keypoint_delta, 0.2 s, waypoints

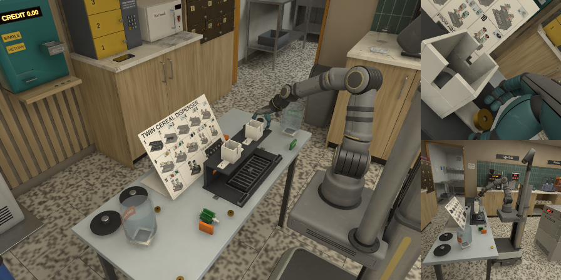R 225 729 1151, 0 100 0, -83 0 56, 42, tips 13 12 104, 20 67 105, 6 67 105. Base. Camera 887, -1 57 82, 100 1 0

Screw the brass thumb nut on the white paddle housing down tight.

R501500500504499524494499477t500502500i500499500m500499500 B500500500
